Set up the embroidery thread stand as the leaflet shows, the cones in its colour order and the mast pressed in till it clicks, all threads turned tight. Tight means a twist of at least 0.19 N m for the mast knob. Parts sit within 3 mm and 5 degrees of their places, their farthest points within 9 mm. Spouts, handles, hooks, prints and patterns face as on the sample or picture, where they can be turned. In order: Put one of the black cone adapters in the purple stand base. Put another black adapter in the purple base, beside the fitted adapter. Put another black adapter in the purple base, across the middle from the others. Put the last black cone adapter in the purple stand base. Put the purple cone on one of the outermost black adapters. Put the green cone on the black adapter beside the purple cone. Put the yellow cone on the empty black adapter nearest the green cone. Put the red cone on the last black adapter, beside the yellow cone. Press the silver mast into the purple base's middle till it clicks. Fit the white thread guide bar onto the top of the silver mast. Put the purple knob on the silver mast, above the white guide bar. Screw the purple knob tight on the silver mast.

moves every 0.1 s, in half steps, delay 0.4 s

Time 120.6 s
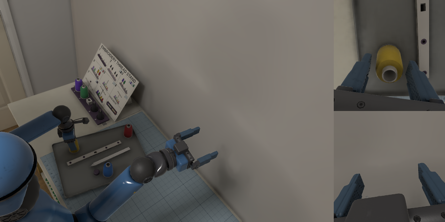C547 R559671381587491548548500412094e457731325 L427789445511599504527500404059e361733390

hold
hold
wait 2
L500488502
L501470506500502500493
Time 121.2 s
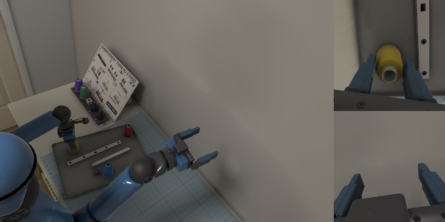C547 R559671381587491548548500412094e457731325 L427789445511599504527500404042e361733390

L506460525500508500504
L512460559500518500500
L516466582498526500500
L517472588498530500500
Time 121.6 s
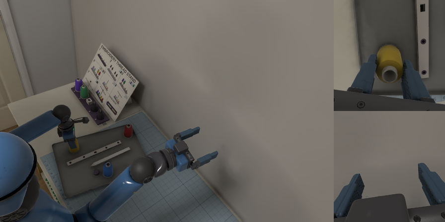C547 R559671381587491548548500412094e457731325 L427786446511599504527500404042e361733390

L518476586500532500500
L516478582502534500500
L515478580502534500500
L513478577502534500500
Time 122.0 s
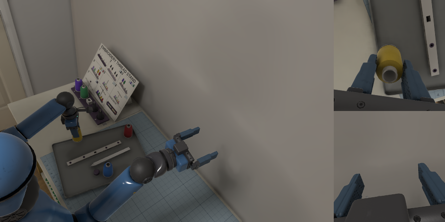C547 R559671381587491548548500412094e457731325 L430779459512599501512499401042e369734397

L514480575500534500500
L514480575500534500500
L514478582502534498500
L516478584502532498500
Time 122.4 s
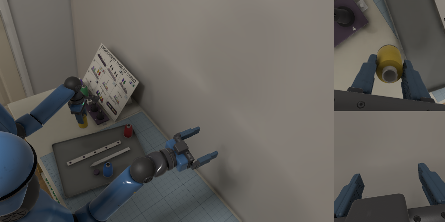C547 R559671381587491548548500412094e457731325 L434774479512599498483500401042e382732416

L518478586500532500500
L518480586500530500500
L514488575502522500500
L509500554502514500500
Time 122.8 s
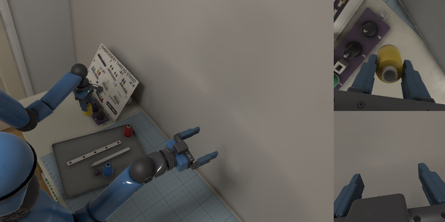C547 R559672381587492548548500412094e457731325 L437769497511599495459500409042e390725432

L505504531500508500500
L502502513
hold
hold
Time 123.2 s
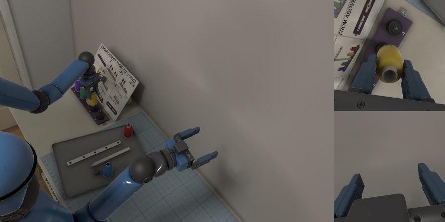C547 R559672381587492548548500412094e457731325 L440767512510599493444500417042e395717445

hold
L500516498502500500500
L500534498
L498542500502500500500
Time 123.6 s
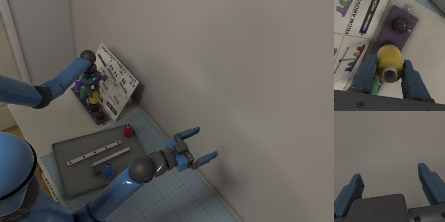C547 R559671381587491548548500412094e457731325 L440768515510599492442500418042e397714449

L498540500
L500544500
L500546500
L500538500
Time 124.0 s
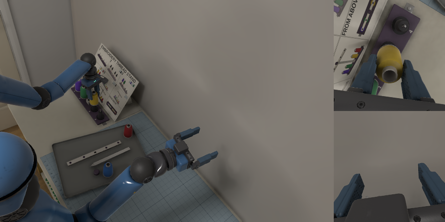C547 R559672381587492548548500412094e457731325 L440774515510599493442500418042e397715448

L500528500
L500516500
hold
hold
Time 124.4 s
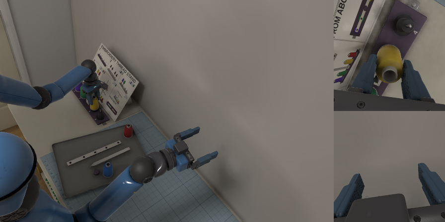C547 R559671381587491548548500412094e457731325 L440783514509599494442500418042e397715448

hold
L498500500500500500512
hold
L500500500
hold
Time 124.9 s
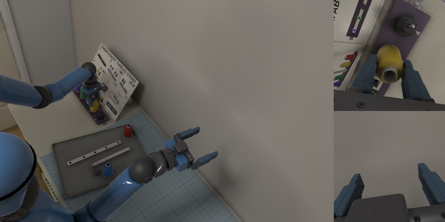C547 R559671381587491548548500412094e457731325 L440786515510599494442501418042e397714449

hold
L500500500
L500496500
L500474500
L505452497500502500500
L528452476504510501500
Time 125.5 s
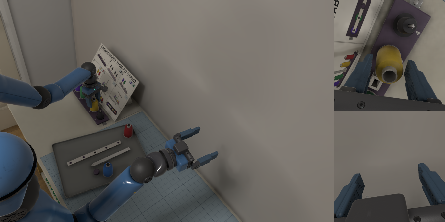C547 R559672381587491548548500412094e457731325 L440786515510599494442501418054e397714449

L556464455508518503505
L573478443509524506500
L579490440511528506500
L579496442513530506500
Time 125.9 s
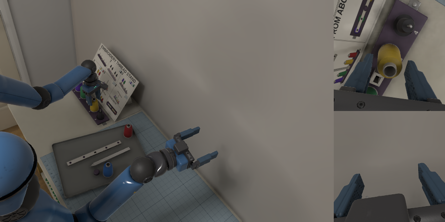C547 R559671381587491548548500412094e457731325 L441779514510599494441501419054e397716446

L575498444511532506500
L573498443511532508500
L575498444511530508500
L577498444511530508500
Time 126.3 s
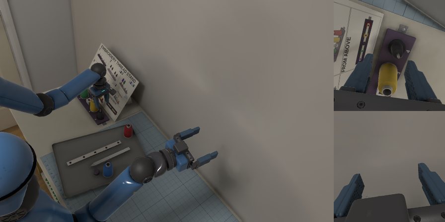C547 R559671381587491548548500412094e457731325 L455775503506600500429504430054e403717440

L577498444510530510500
L575502442509528510500
L572506447507524507500
L553514460505516505500
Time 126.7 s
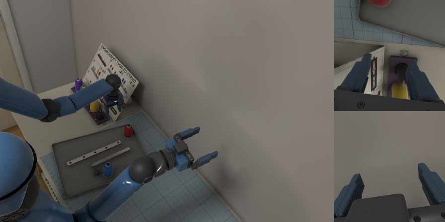C547 R559671381587491548548500412094e457731325 L474775490500600509412504452059e413716433

L532520477502508502500
L514514490
hold
hold
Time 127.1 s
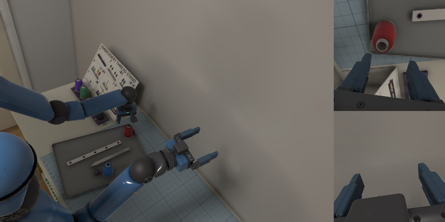C547 R559672381587492548548500412094e457731325 L490776478496599516405501470059e424710429

hold
L498514500
L498530500
L498536502
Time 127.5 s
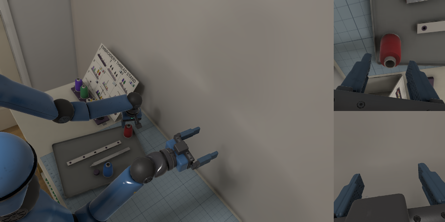C547 R559672381587491548548500412094e457731325 L493778476495599516404500472059e426709429

L497536504
L497530506
L497520504
L500510502
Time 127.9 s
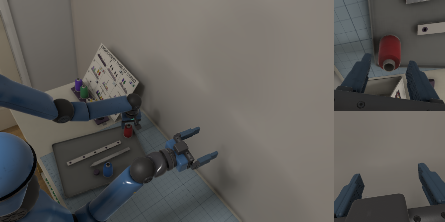C547 R559671381587491548548500412094e457731325 L492783476495599516404500472059e427708429

hold
L500498500
hold
L498500500502502500478
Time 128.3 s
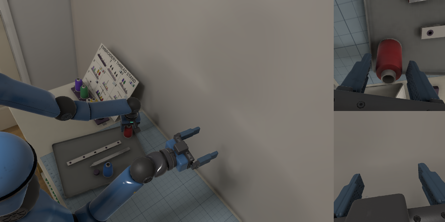C547 R559672381587492548548500412094e457731325 L492788477495599516404500472059e428706430

hold
L500500500500500500500
hold
hold
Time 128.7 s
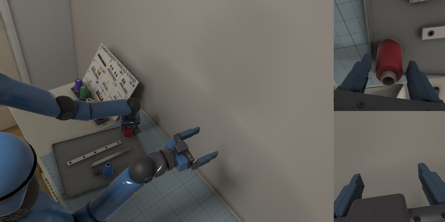C547 R559672381587491548548500412094e457731325 L492789477495599516404500472059e428706430

hold
L500496500
L495478503500502500493
L486458508500506500504
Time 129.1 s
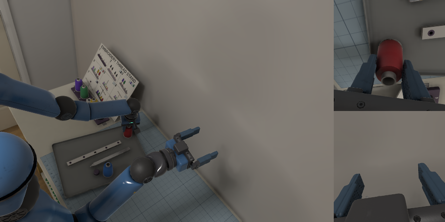C547 R559671381587491548548500412094e457731325 L492789477495598517404500473042e428706430

L457452523500514500500
L432454539500522500500
L419460549500530500500
L414462550500534500500
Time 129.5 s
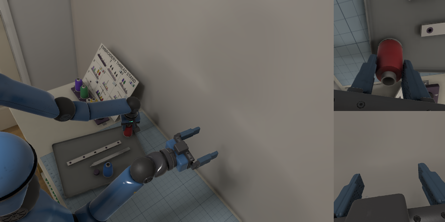C547 R559672381587492548548500412094e457731325 L491785477496598517403500474042e427707430

L414464550500536502500
L418466551500536502500
L419468549500534500500
L421474545500528500500
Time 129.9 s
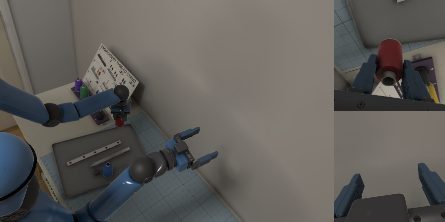C547 R559671381587491548548500412094e457731325 L477776486500598517400501492042e414717429

L437486538500520502500
L457498525502512502500
L478502512
L493502503500502500500
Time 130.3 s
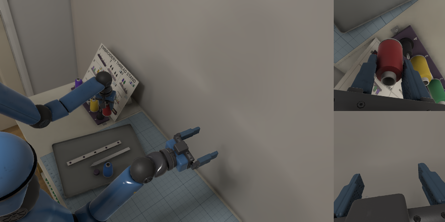C547 R559672381587491548548500412094e457731325 L456768498505599516402501521042e400723430

hold
hold
L502514500502500500500
L502530502504500501500
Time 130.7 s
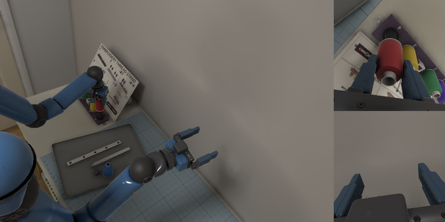C547 R559671381587491548548500412094e457731325 L450768501505598517403500526042e397724431

L500540500
L500542500
L500544500500500498500
L500546500
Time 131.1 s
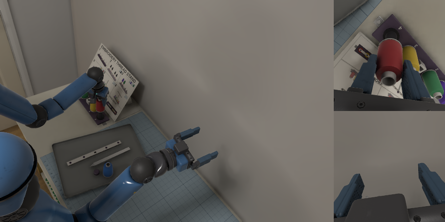C547 R559671381587491548548500412094e457731325 L451770501505598517404500527042e397724431

L500540498
L500528498
L500514500
L500504500
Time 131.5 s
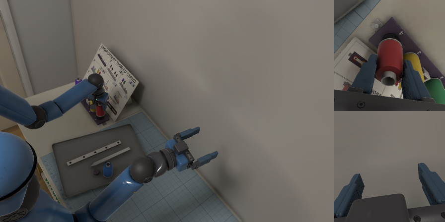C547 R559672381587492548548500412094e457731325 L451781502505598518404500527042e396724430

hold
hold
L500500500500500500512
hold
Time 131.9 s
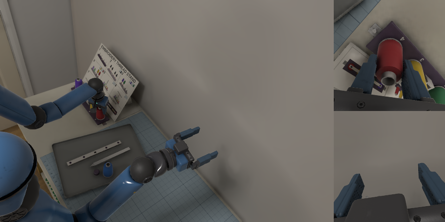C547 R559671381587491548548500412094e457731325 L451786501505598518404500527042e396724430

hold
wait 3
L498484500
L498458500
L507442485500504500500
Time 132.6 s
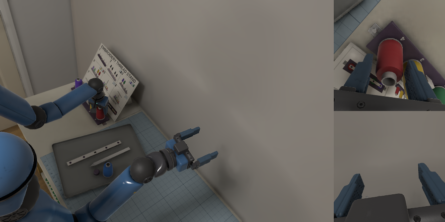C547 R559672381587491548548500412094e457731325 L451786501505598518404500527054e396724430

L520442457502510500500
L530464432504518499477
L539496415507524497500
L544520408507530497500
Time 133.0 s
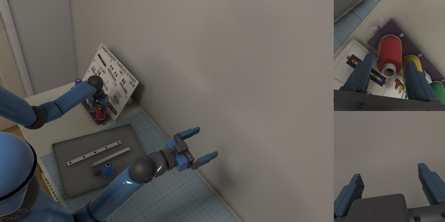C547 R559671381587491548548500412094e457731325 L451778500505598518404500528054e396725429

L544530406507534497500
L542532408505534497500
L542532410505534495500
L544534410505536493500
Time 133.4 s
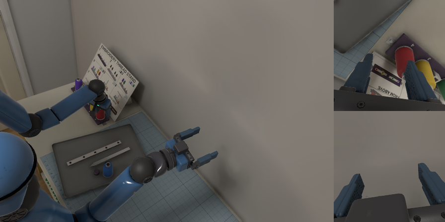C547 R559672381587491548548500412094e457731325 L459775483510597521410500544046e394729419

L544534408505534493500
L544534408505532495500
L543536412503528494500
L536536429503522496500
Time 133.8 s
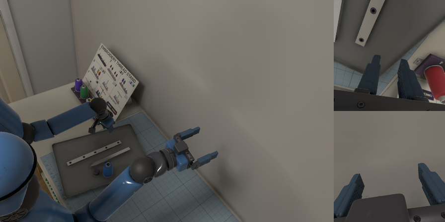C547 R559671381587491548548500412094e457731325 L469783463519596522425500566031e389731410

L528536454501514496500
L518526477500508498500
L507512493
hold
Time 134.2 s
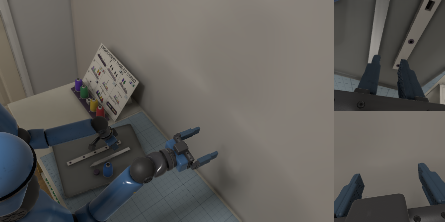C547 R559671381587491548548500412094e457731325 L478790446526594521439500579031e388732406

hold
L500498500
L502504500
L506516503
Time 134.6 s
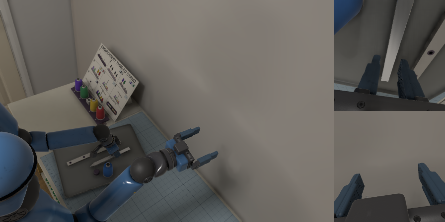C547 R559672381587492548548500412094e457731325 L481794442528594520443499582031e389732405

L505520505498498500500
L505518507
L503514505
hold
hold
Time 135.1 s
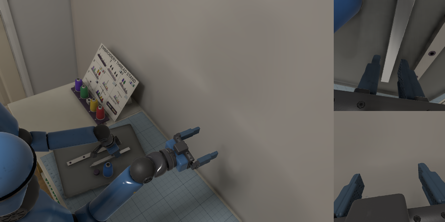C547 R559671381587491548548500412094e457731325 L481796442528594520443500582031e390732405

hold
hold
L500500500500500500469
hold
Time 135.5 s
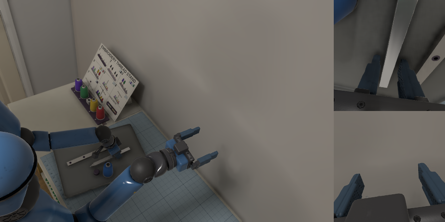C547 R559672381587492548548500412094e457731325 L482799443528594519443500582031e391731406

hold
hold
hold
hold
L500488502
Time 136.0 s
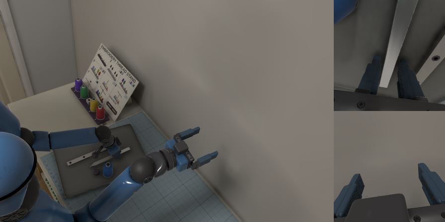C547 R559672381587491548548500412094e457731325 L482799443528594519443500582023e391731406

L499468504500496502500
L497458516497486506500
L494456534492476509500
L494460548490470510500
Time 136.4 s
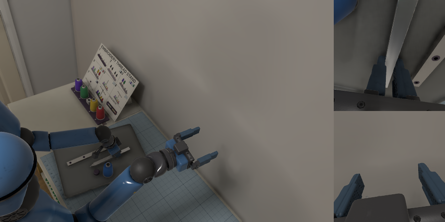C547 R559671381587491548548500412094e457731325 L482799443528594519443500582016e391731406

L494466550490468512500
L494470546488468512500
L493472541486468510500
L493474539486466510500
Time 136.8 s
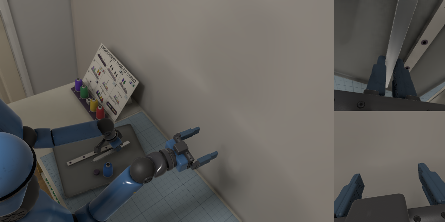C547 R559671381587491548548500412094e457731325 L481790448521596519433501574016e393731407

L493474539486466510500
L496474538486468508500
L494476535487468506500
L494478534485468506500
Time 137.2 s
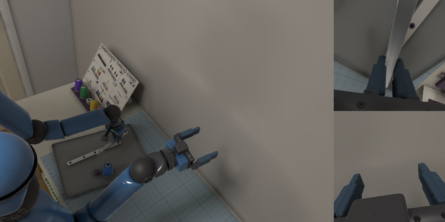C547 R559672381587492548548500412094e457731325 L480783459508599512414501552016e404726416

L494478534485468506500
L492476533485466504500
L493478531483466503500
L493480531484468501500
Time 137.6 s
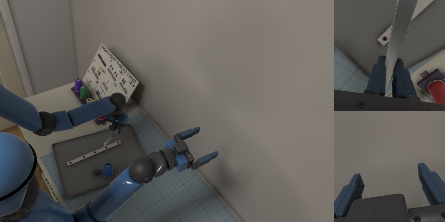C547 R559672381587492548548500412094e457731325 L478778467501600502404501529016e410721423

L491480531484468501500
L491480529484468499500
L491480529484468497500
L489482529484468497500
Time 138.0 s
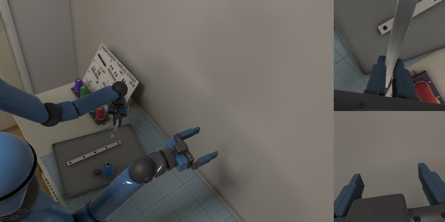C547 R559672381587491548548500412094e457731325 L477773474500599490400500504016e414716432

L489480531484468497500
L489482529485468495500
L489482529485466493500
L487484528487466494500
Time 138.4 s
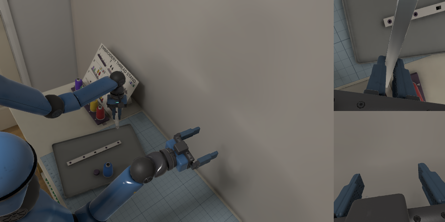C547 R559672381587491548548500412094e457731325 L475770480504598479402500482016e414713437

L487484528487468494500
L487484528485468491500
L487484530485468491500
L485486530488468490500
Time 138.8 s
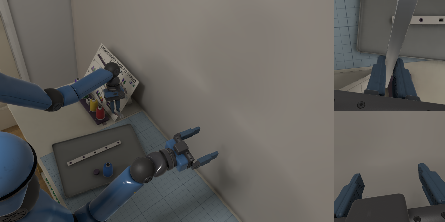C547 R559672381587491548548500412094e457731325 L473766486514594470409500458016e412711444

L485486530490468488500
L483486530490466488500
L483484530488466488500
L483486530490468488500
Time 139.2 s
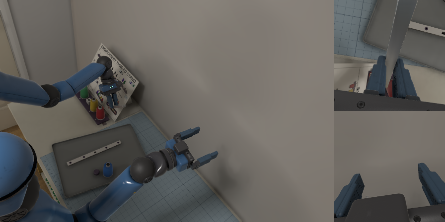C547 R559671381587491548548500412094e457731325 L470763493528590466422500437016e407710448

L481488529492468486500
L479488529492468486500
L479488529493468485500
L477490529493468485500
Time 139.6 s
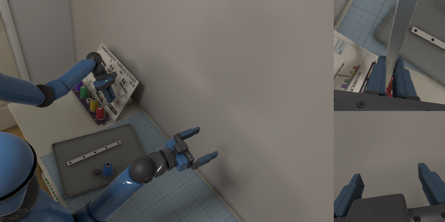C547 R559671381587491548548500412094e457731325 L466759501546583468444500417016e399713449

L473490528494466485500
L471492529496466485500
L471494527497468483500
L469494527499468484500
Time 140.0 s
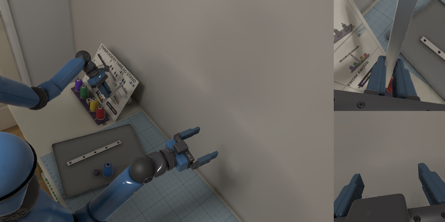C547 R559672381587491548548500412094e457731325 L462757506560576476463500407016e394716448

L467494527499468484500
L463496524499466484500
L462498522501466484500
L460502522503468484500
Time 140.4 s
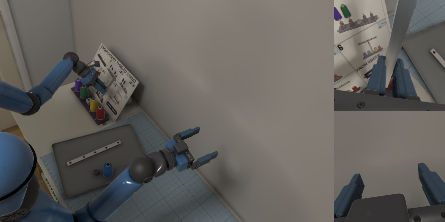C547 R559671381587491548548500412094e457731325 L455756512573568490487500401016e387720444

L458504521503468484500
L456508521503466484500
L456514521505466485500
L458522519507468485500
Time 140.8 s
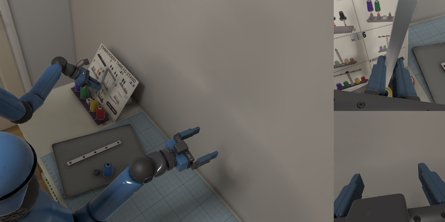C547 R559671381587491548548500412094e457731325 L447755518581558510513500401016e380726436

L460530520507468485500
L467542517509466485500
L475550514508468487500
L484554509508474489500
